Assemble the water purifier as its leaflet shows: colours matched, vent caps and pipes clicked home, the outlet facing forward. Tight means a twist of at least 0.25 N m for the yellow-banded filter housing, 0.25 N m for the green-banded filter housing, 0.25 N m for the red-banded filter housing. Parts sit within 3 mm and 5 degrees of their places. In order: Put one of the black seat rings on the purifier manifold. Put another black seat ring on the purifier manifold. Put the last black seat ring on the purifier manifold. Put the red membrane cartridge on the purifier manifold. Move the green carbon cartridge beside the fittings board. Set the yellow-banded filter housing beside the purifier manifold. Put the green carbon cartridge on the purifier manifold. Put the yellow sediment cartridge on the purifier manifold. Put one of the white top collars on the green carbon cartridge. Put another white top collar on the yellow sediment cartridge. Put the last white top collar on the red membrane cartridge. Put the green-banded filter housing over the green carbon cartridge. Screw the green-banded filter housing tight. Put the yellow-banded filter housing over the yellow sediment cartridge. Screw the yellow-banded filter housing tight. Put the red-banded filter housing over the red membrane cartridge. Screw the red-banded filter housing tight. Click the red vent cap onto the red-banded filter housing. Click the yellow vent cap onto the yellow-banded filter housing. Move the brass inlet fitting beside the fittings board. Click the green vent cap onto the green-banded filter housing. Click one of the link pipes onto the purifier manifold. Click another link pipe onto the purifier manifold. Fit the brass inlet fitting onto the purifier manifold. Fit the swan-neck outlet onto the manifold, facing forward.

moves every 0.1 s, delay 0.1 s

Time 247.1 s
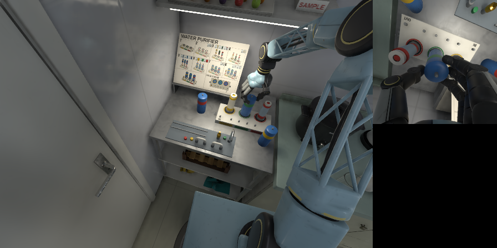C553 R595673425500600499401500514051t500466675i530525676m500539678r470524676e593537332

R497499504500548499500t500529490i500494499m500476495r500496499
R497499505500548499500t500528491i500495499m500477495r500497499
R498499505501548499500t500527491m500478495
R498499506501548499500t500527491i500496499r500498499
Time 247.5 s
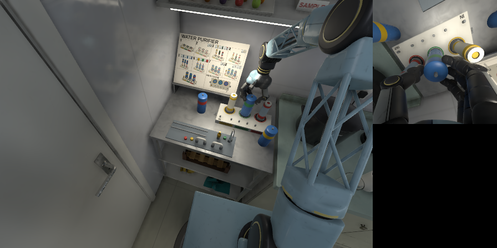C553 R595673425500600499436501577051t500464676i530524676m500538678r470524676e585535333

R499500506501548499500t500526491i500497499m500480495
R499500506501548499500i500496499m500482497r500497499
R500499506500548499500
R501500506500548499500t500528491m500482496r500497499
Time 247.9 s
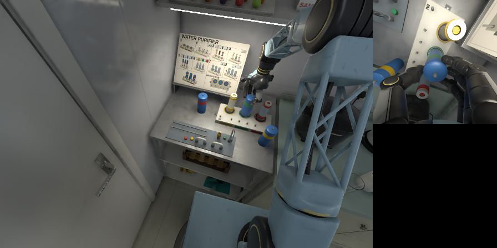C553 R594673425500600499504501600051t500463676i530523676m500537678r470523676e576535335

R501500505501548499500
R501499505501548499500
R502500505501548499500
R502500504501548499500e476504507
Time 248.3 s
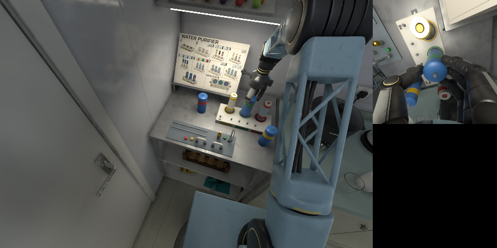C553 R594673425500600499570501571051t500463676i530523676m500537678r470523676e567535337

R502499504500548499500
R502500504500548499500
R503500503501548499500
R503500503500548499500
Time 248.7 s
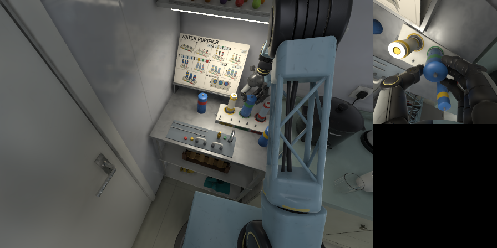C553 R594673425500600500600500506051t500464676i530523676m500538678r470523676e558537339

R503500502500547499500
R503500502500546499500t500526492i500495499m500480496r500495499
R503500501500546499500
R503500500500546499500
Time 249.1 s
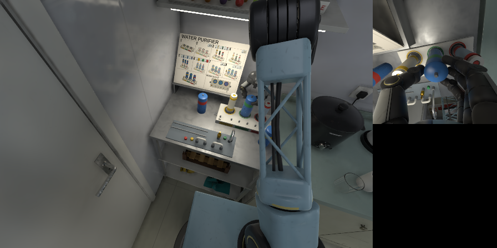C553 R594673426500600500579500439051t500465676i530524676m500539679r470524676e549540341

R503500500500546499500t500524492i500495498
R502500499500546499500t500523493
R502500499500546500500
R501500499500547500500
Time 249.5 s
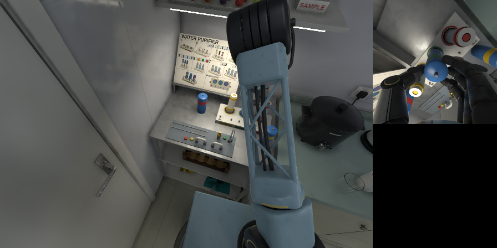C553 R594673426500600500520500402051t500465676i530524676m500539679r470525676e540544343

R501500499500546499500
R500500499500540499500
R499500499500531500500
R499500499500518500500
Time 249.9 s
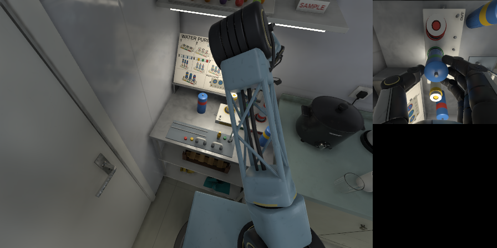C553 R595673426500600500457500410051t500465676i530524676m500539679r470524676e532549345

R499499499500507500500t500522493m500480495r500495498
hold
hold
Rt500513497i500497499m500488498r500497499
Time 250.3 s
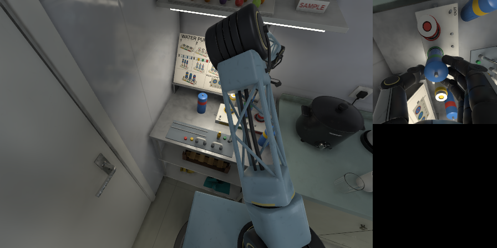C553 R595673426500600500447500415051t500465676i530524676m500539679r470524676e530550346

R499499500t500502500i500499500m500498500r500499500
R499499500500498500500t500499500i500501500m500501500r500501500
hold
R499500500t500500499i500501500m500501500r500501500
R499500500500497500500t500500499i500501500r500502500
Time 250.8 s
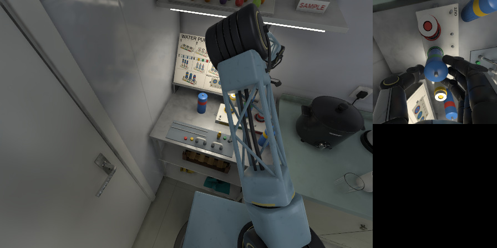C553 R595673426500600500448500414055t500463676i530525677m500541679r470525676e531550346

R500500500500488500500t500497500i500505500m500504500r500505500e501499499
R500500500500478500500t500492500i500514501m500507500r500515501
R501500499500466500500t500490500i500519500m500506499r500515501
R502499499500458500500t500494500i500513501m500503499
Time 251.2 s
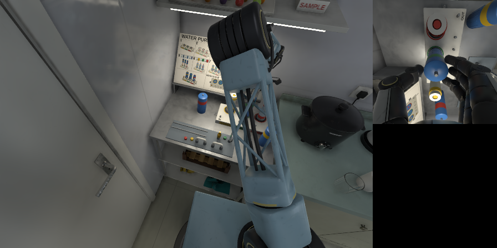C553 R594673426500600500471500404064t500459676i530534677m500546679r470534677e532549345

R502499499500455501500t500498500i500505501m500499499r500505501
R501500500500454500500m500498500r500502501
R501500500500454500500m500497500
R500499500500454500500m500497500
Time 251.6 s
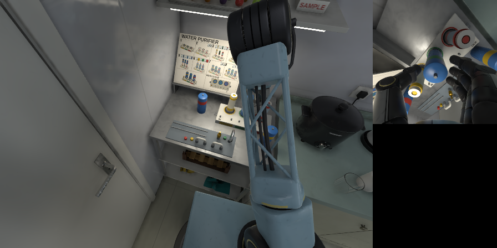C553 R595673426501600500539500408068t500455676i530543678m500546678r470542678e540544343

R501499500500454501500m500497500
R501499501500454501500
R500500501500454501500
R500500500500454500500
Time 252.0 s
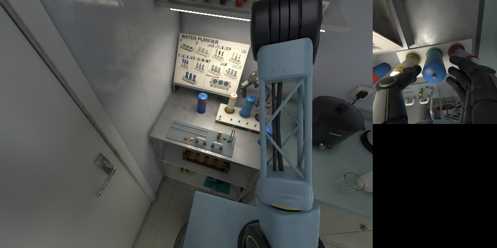C553 R595673426500600500590500455065t500455676i530542678m500543678r470542678e549540341

R500500500500453500500
R500499500500453501500
R500499501500453501500
R500499500500452500500
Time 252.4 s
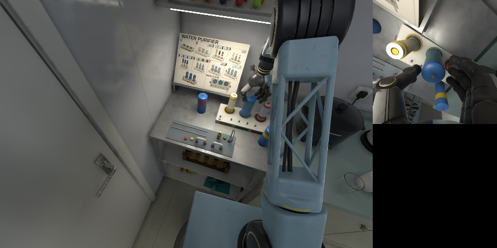C553 R595673426500600500597500526065t500455676i530542678m500543678r470542678e558537339

R500500500500452500500
R500500500500452501500
R500500500499452501500
R500499500499452500500t500501500
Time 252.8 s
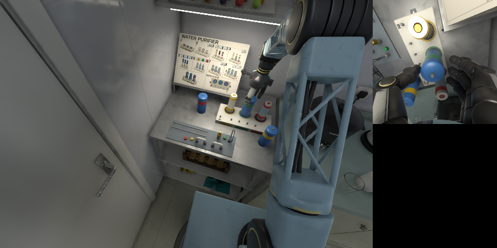C553 R595673426500600500554500584065t500454676i530542678m500543678r470542678e567535337

R500499501500453501500
R500500500500453501500e517499496
R500500500500452501500
R499500500500452500500t500502500
